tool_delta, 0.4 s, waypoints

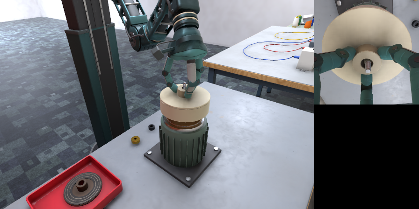R 66 251 481, 0 100 0, -14 0 99, 35, tips 0 -26 152, 23 13 152, -21 12 152. Base. Camera 1224, -2 53 85, 100 5 0

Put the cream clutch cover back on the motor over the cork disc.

R500501536500500499486t500520491i474486486m526483484 B500500500
